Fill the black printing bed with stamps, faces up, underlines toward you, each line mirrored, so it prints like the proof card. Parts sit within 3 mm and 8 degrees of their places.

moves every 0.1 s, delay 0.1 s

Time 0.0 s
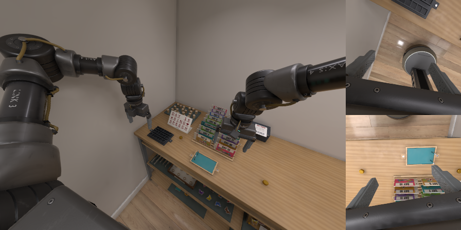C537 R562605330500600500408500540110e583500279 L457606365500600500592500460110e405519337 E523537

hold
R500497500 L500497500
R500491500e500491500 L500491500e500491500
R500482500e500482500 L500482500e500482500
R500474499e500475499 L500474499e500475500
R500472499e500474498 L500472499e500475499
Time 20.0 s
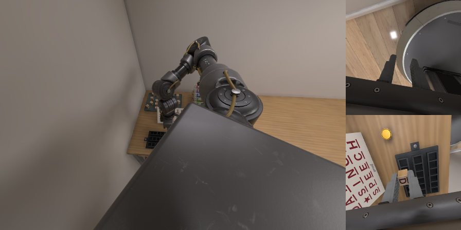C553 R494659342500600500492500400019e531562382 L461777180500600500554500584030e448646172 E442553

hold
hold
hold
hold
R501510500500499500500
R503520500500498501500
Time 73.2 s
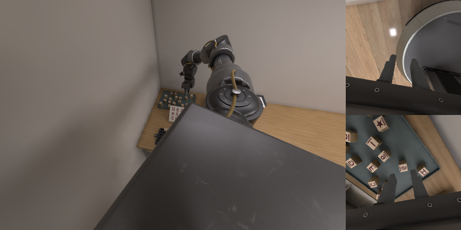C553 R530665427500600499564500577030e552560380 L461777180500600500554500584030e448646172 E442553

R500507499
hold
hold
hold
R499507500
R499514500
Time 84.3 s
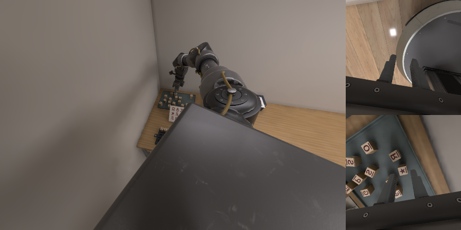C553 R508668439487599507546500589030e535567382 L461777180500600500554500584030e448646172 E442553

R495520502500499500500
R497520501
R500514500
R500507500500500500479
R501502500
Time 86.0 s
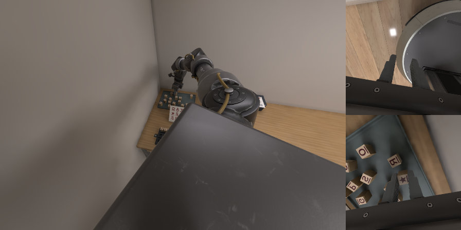C553 R507672440487599506545500589019e530571381 L461777180500600500554500584030e448646172 E442553

R500452488
R501449475500503500500
R502453463500508500500
R502463454499521500500
R501472450499534500500
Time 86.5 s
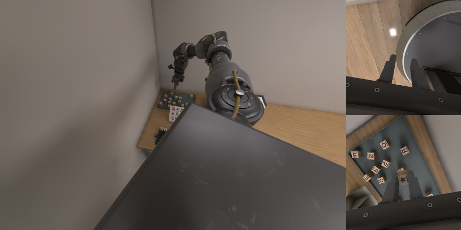C553 R507650431487599508549499587019e550555381 L461777180500600500554500584030e448646172 E442553

R501481448499542500500
R501486446499544500500
R501491445499544500500
R502493444499544500500
R502496443499544500500
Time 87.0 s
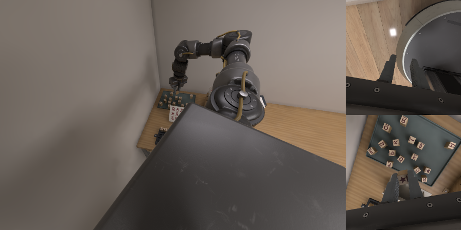C553 R507640406494599515592500539019e565553376 L461777180500600500554500584030e448646172 E442553

R502498442499545499500e489498505
R502501442498545499500e480496507 Le499500500
R501502443498545499500e475496509
R501504443499544500500e469494509
R502506442499545499500e462490510 Le500500499
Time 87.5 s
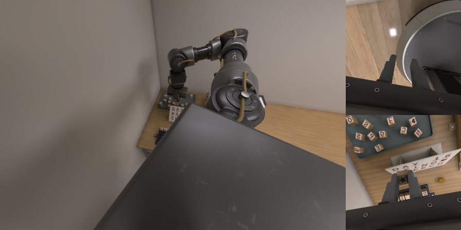C553 R508639379505599515594501466019e560552378 L461777180500600500554500584030e448646172 E442553

R503509443499545499500e457492510
R503512444499545499500e454501508
R502517445499544499500e454507506
R501523447498544500500e455514504
R502530453498544500500e461522500
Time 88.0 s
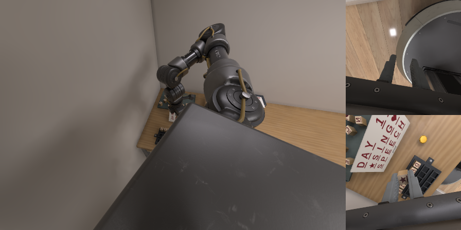C553 R509644351513599508546501411019e540551383 L461777180500600500554500584030e448646172 E442553

R502538458499543500500
R501544470499536500500
R501546481499526500500
R501539492499514500500
R501529497
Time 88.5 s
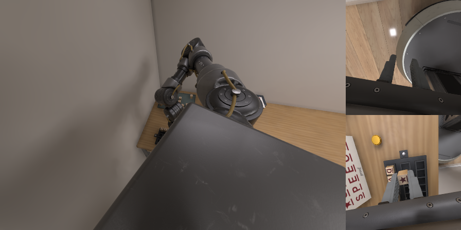C553 R510662334515599498484500401019e526565382 L461777180500600500554500584030e448645172 E442553

R500518499
R499510500
hold
hold
hold
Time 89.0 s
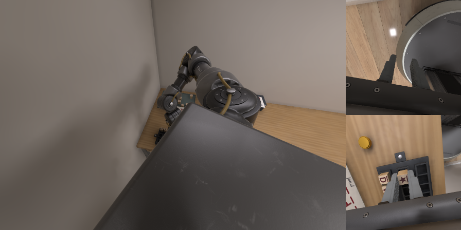C553 R510671333515599496480500402019e526571381 L461777180500600500554500584030e448645172 E442553

hold
R501500500
hold
R501502500
R501504500
R500506500
R500506500
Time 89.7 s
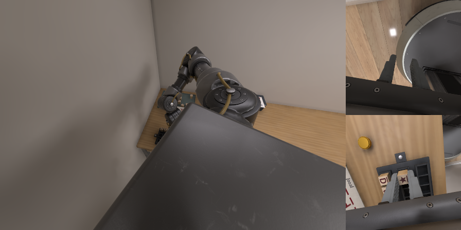C553 R510672333515599496480499402019e527571381 L461777180500600500554500584030e448646172 E442553

R500506500
R500505500
R500503500
hold
hold
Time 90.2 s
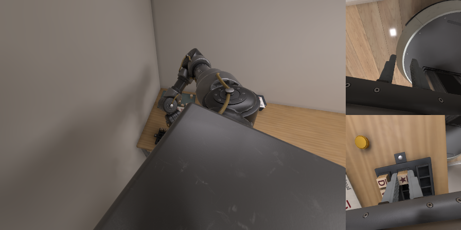C553 R510675333515599496480499402019e526573380 L461777180500600500554500584030e448645172 E442553

R500500499500501500511
hold
R500500500500500500500
hold
hold
hold
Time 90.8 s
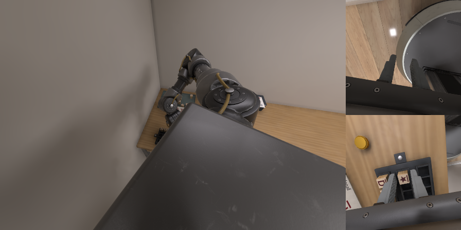C553 R510675333515599496479499402030e527573381 L461777180500600500554500584030e448645172 E442553

R500489500
R500478500
R499465504
R500458509501500501500
R500456521501499502500
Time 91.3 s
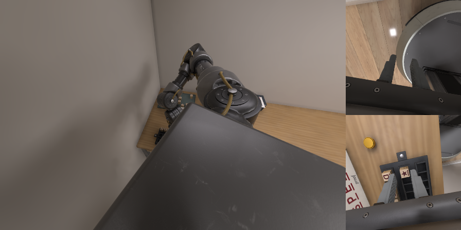C553 R510665334514599496479499402030e528568381 L461777180500600500554500584030e448646172 E442553

R499458532
R499466543500499502500
R499473550
R499481555501499502500
R498486556501499502500
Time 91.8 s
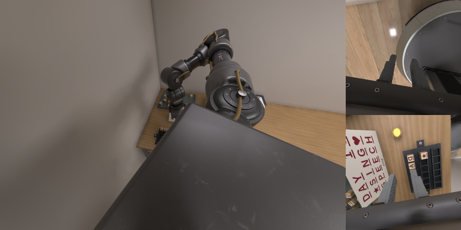C553 R509647353511599497481499402030e547554381 L461777180500600500554500584030e448646172 E442553

R497490557501499502500
R498493558501499502500
R498497558501499502500e508495498
R498499559502499503500
R497501559
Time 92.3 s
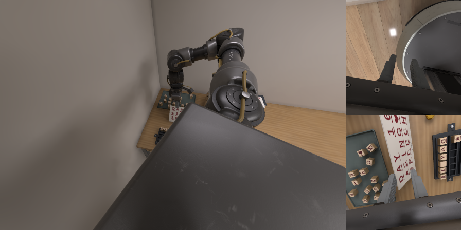C553 R509644381507600498482499402030e559552379 L461777180500600500554500584030e448646172 E442553

R498503557501499502500
R498506557501499502500
R498510557502499502500
R498516556502499502500
R498522553501499502500e466506505
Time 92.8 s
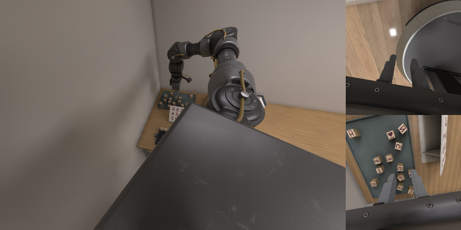C553 R508647409503600499484499401030e553552380 L461777180500600500554500584030e448646173 E442553

R498531546501499502500
R498538538502499502500
R498540524
R499536513501500501500
R499526504
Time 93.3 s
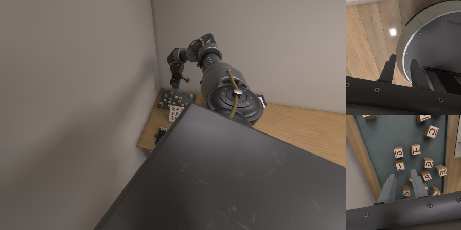C553 R508662428500600500485500401030e536559382 L461777180500600500554500584030e448645172 E442553

R500516500
hold
R500502499
hold
hold
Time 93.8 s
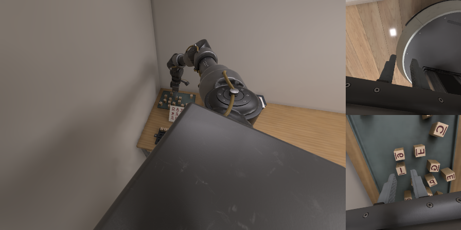C553 R507668428500600500485500401030e533564382 L461777180500600500554500584030e448646172 E442553

hold
R502507502
R503513503
R502519502
R500519501
R500514500
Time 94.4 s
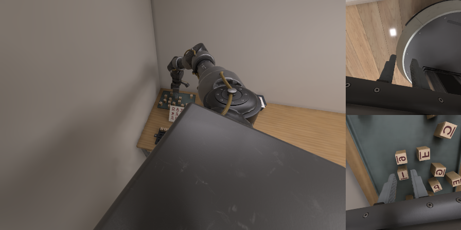C553 R508673429500600500485500401030e530568382 L461777180500600500554500584030e448645172 E442553

R500507500501500500479
R500502500
R500501500500500500500
hold
hold
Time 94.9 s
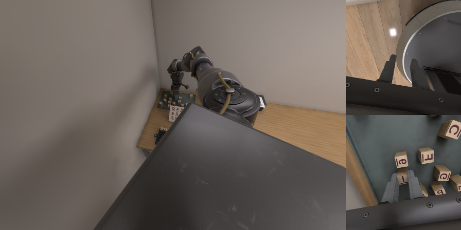C553 R508676429500600500485500401019e529571381 L461777180500600500554500584030e448646172 E442553

R500501500
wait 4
R500494500
R500487500
R500478500
R500471498500499500500
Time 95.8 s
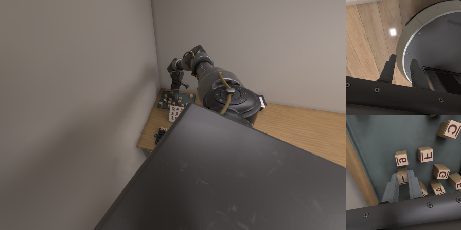C553 R508674429500600500485500401019e530569381 L461777180500600500554500584030e448645172 E442553

R500460494500496500500e520469504
R499452488500491500500e526463503
R497450475500484500500
R496455463499478500500
R495464452499475500500
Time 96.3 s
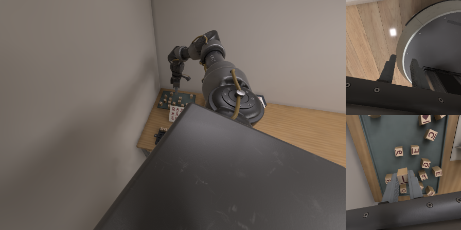C553 R508655425500600501496501400019e542555382 L461777180500600500554500584030e448646172 E442553

R494473446499475500500
R493481441500475499500
R493487439499476499500
R493492438499475500500
R493496438499475500500
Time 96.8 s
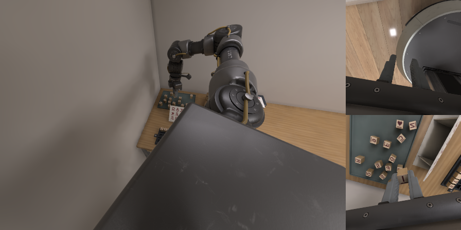C553 R504642399500600501538501407019e557550379 L461777180500600500554500584030e448646172 E442553

R493499437499475500500
R493502436499475499500e489497503
R493505437499476499500e481497506
R493508438499476500500e471498506
R493514439499475500500
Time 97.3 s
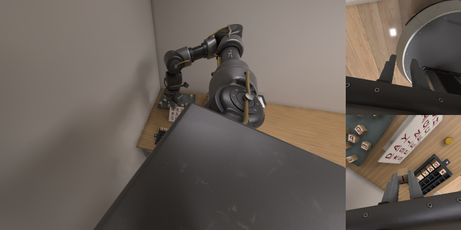C553 R501641369500600501572501431019e555549380 L461777180500600500554500584030e448646172 E442553

R493520441499475500500
R494529446499475500500
R495537453499477500500
R497544467499481500500
R498546480499486500500
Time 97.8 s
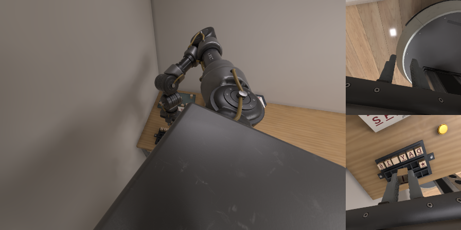C553 R498652341500600501594500467019e532555383 L461777180500600500554500584030e448645172 E442553

R499540491e495534496
R500529497e502525496
R501518500
R500510500
hold
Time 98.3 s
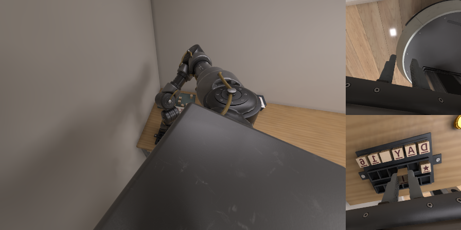C553 R497670336500600500598500479019e527570381 L461777180500600500554500584030e448646172 E442553

hold
hold
hold
hold
R501502501
R501504501
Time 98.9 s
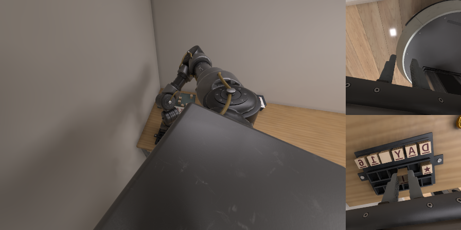C553 R497671336500600500598500478019e527570381 L461777180500600500554500584030e448646172 E442553

R501505500
R500505500
R500506500500499500500
R500506500
R500507500
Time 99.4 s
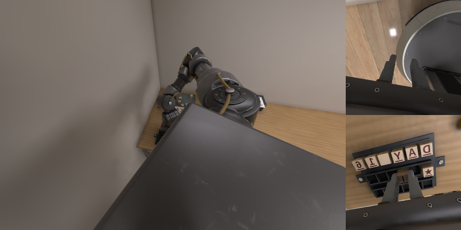C553 R497673336500600500598500479019e527571381 L461777180500600500554500584030e448646173 E442553

R500506500
R500504500
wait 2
R500500500500500500511
hold
R500499500
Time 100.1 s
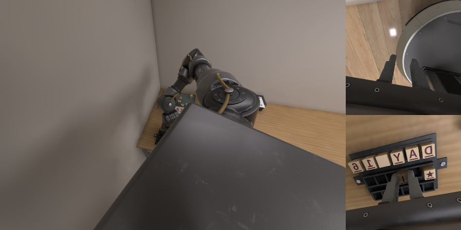C553 R497675336500600500598500479019e527573381 L461777180500600500554500584030e448646172 E442553

hold
hold
hold
R500490500
R500479500500502500500
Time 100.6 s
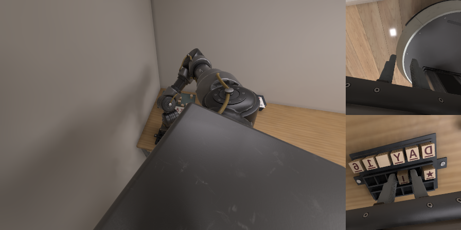C553 R497675336500600500598500479030e527573380 L461777180500600500554500584030e448646172 E442553

R499467503500510500500
R499460507500519500500
R497458516500530500500
R496461524500538499500e518467504
R495468531500543499500
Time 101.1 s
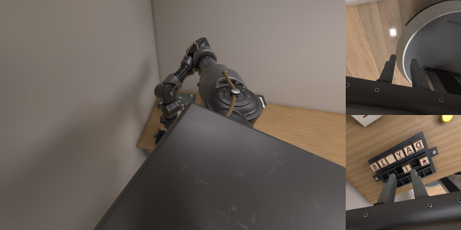C553 R497658340499600500587501451030e531563382 L461777180500600500554500584030e448646173 E442553

R494474537500544499500
R492479542500544500500
R492484543500544500500
R492489544500543500500
R492492546500544499500e509493499
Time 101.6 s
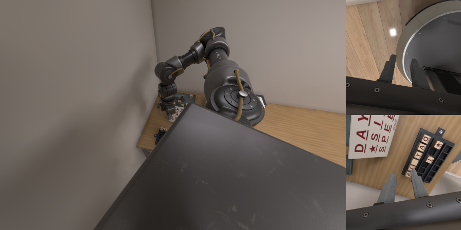C553 R493646359500600500530500405030e543553382 L461777180500600500554500584030e448646172 E442553

R492495546500543499500e503494499
R492496547501544500500e500496499
R492499546501543500500e497499500
R492500547500542500500e493500501
R491503552500536500500
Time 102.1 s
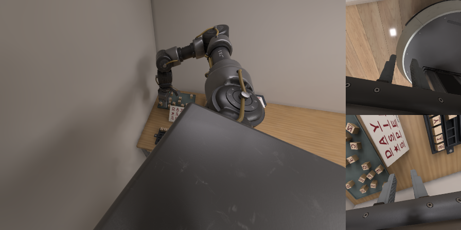C553 R490644382500600500457500410030e545550382 L461777180500600500554500584030e448645172 E442553

R490506557501527500500
R489513558501515500500
R489520557
R491531550
R492539542
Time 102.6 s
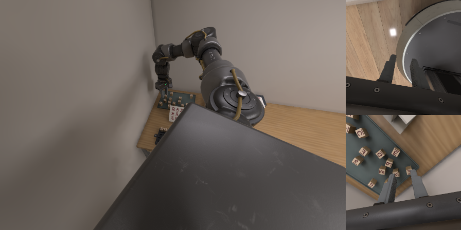C553 R485650410500600499430499429030e534553383 L461777180500600500554500584030e448646172 E442553

R495542527
R497537514
R499527505
R500516501
R501507499
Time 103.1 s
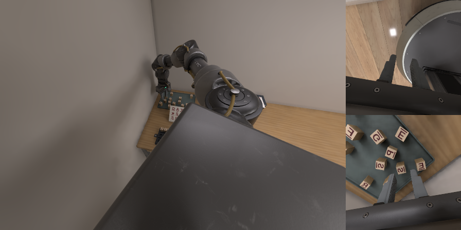C553 R483667420500600499430500428030e520564381 L461777180500600500554500584030e448646172 E442553

hold
hold
hold
R502507501e496501500
R503513502
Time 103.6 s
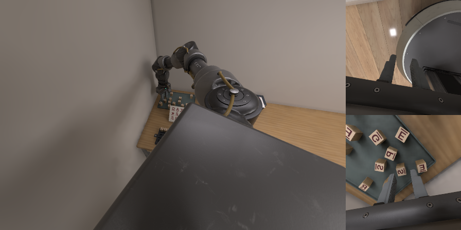C553 R483668419500600500431500428030e519566381 L461777180500600500554500584030e448646172 E442553

R503518501
R502518501
R501514500
R500508500500500500479
R499503500
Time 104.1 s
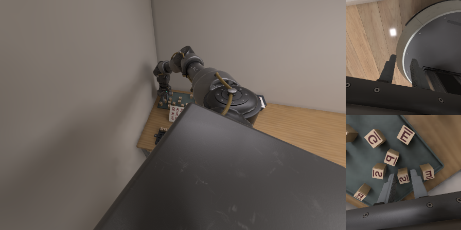C553 R484676420500600500431500428030e517570380 L461777180500600500554500584030e448646172 E442553

hold
hold
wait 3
R500494500
R500487500
R500478500
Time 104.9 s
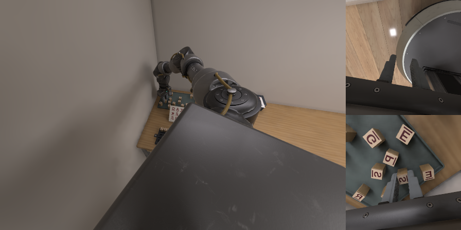C553 R484676420500600500431500428019e516570380 L461777180500600500554500584030e448646172 E442553

R500471498
R501460495
R501451488
R501449476
R502454464e533470502
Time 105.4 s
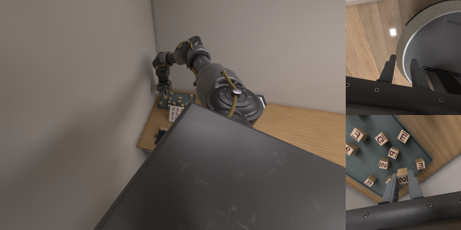C553 R484660418500600500431500428019e525560382 L461777180500600500554500584030e448646172 E442553

R502463453
R503472445
R502481440499499499500
R503488439499497499500
R503493440499491500500
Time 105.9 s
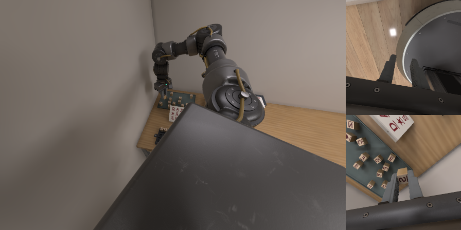C553 R485643396500600501431500428019e540550383 L461777180500600500554500584030e448646172 E442553

R503497442499486500500
R502499447499481500500e496498500
R502501453499479499500
R502503457499479500500
R502505458499479500500
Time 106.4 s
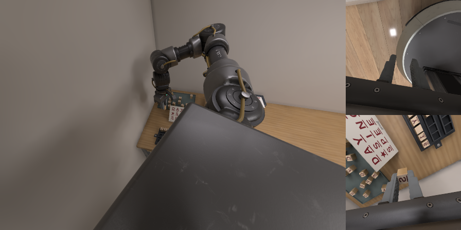C553 R486641369500600501451501413019e541549382 L461777180500600500554500584030e448646172 E442553

R502506459499479500500
R501508461500479500500
R502510464500480500500
R501510469500483500500
R501506481499490500500
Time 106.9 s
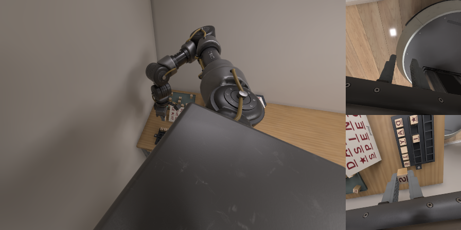C553 R487644350500600501484500401019e532552383 L461777180500600500554500584030e448646172 E442553

hold
hold
hold
hold
B500500495
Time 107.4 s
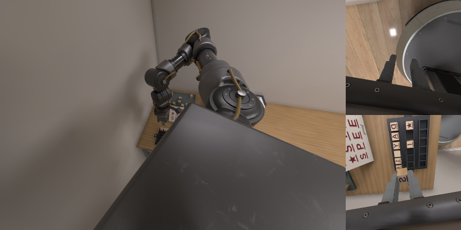C553 R487646345500600500493499400019e528554383 L461777180500600500554500584030e448646172 E442553

B500500481
B500500464
R502501501 B500500453
L500499501 B500500455
B500500469
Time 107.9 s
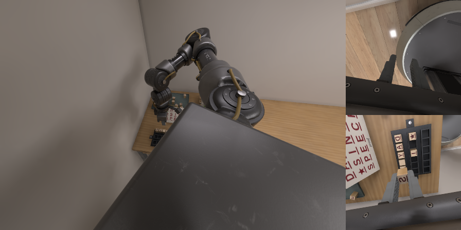C553 R488646345500600500493500400019e529554383 L461777180500600500554500584030e449646173 E442553

R499499499
R497499498 L500501498
hold
hold
hold
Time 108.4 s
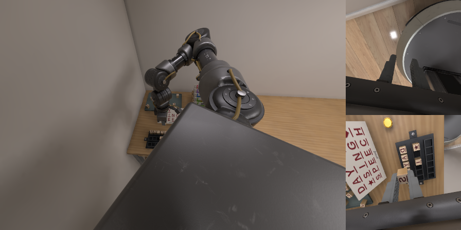C553 R487646345500600500493500400019e529554383 L461777180500600500554500584030e449646173 E442553

hold
hold
hold
R500503488
R501508477
